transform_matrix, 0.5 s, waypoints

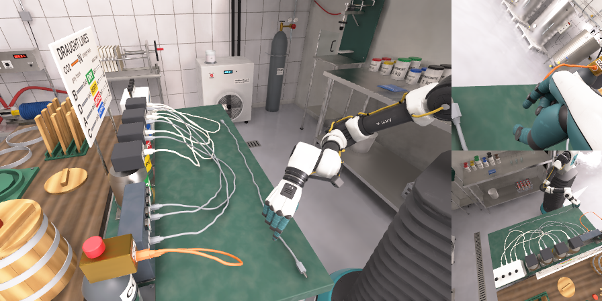R 460 -321 908, 30 3 -95, 88 37 29, 16, tips 15 25 124, 16 69 126, 6 43 74, -10 40 66, -21 39 60. Base. Camera 808 -86 1444, -49 -67 -56, -80 59 -1
matrix: -0.364 0.882 0.300 0.460 0.928 0.373 0.029 -0.321 -0.086 0.289 -0.954 0.908; gripper: 0.016; thumb: 0.015 0.025 0.124; index: 0.016 0.069 0.126; middle: 0.006 0.043 0.074; ring: -0.010 0.040 0.066; little: -0.021 0.039 0.060
base: 0.000 0.000 0.000

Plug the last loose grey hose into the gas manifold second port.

matrix: 0.051 0.977 0.208 0.435 0.946 -0.114 0.304 -0.298 0.321 0.181 -0.930 0.894; thumb: 0.016 0.025 0.124; index: 0.016 0.069 0.125; little: -0.021 0.039 0.059
